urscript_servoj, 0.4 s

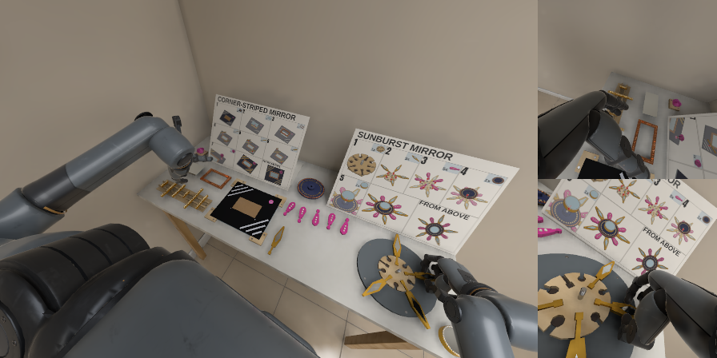R joints -12 30 -11 121 21 -60 17, 496 -263 13, 7 10 -99, 99 11 9, 8, tips 17 28 108, 25 61 110, 6 45 63, -14 43 56. L joints -41 63 40 127 -135 88 -28, 375 509 164, 70 7 -71, 53 -72 45, 96, tips 17 13 122, 29 -106 123, 6 -107 125, -18 -107 121. Torso joints 638. Base. Camera 117 43 612, 57 36 -74, 54 -84 0
servoj([-0.2030, 0.5166, -0.1957, 2.1161, 0.3592, -1.0416, 0.2968]) # right
rq_move(233) # right
set_thumb([0.017, 0.028, 0.108]) # right
set_index([0.025, 0.061, 0.110]) # right
set_middle([0.006, 0.045, 0.063]) # right
set_ring([-0.014, 0.043, 0.056]) # right
servoj([-0.7205, 1.1003, 0.7049, 2.2243, -2.3567, 1.5348, -0.4822]) # left
rq_move(0) # left
set_thumb([0.017, 0.013, 0.122]) # left
set_index([0.029, -0.106, 0.123]) # left
set_middle([0.006, -0.107, 0.125]) # left
set_ring([-0.018, -0.107, 0.121]) # left
set_torso([0.638])
set_base([0.000, 0.000, 0.0000])

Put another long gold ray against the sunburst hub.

servoj([-0.2035, 0.5144, -0.1985, 2.1088, 0.3564, -1.0338, 0.2950]) # right
rq_move(255) # right
set_thumb([0.019, 0.034, 0.105]) # right
set_index([0.024, 0.053, 0.106]) # right
set_ring([-0.013, 0.042, 0.057]) # right
set_index([0.029, -0.106, 0.124]) # left
set_base([0.000, 0.000, 0.0003])
